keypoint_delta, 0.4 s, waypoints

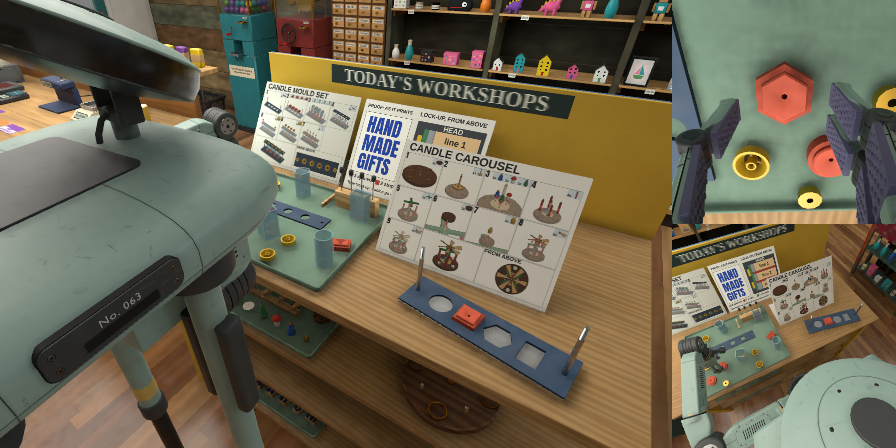R -301 589 972, 0 100 -1, -57 0 -82, 68. Base. Camera 652, -1 56 83, 100 2 0

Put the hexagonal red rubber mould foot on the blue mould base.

R499530499502500503502502503
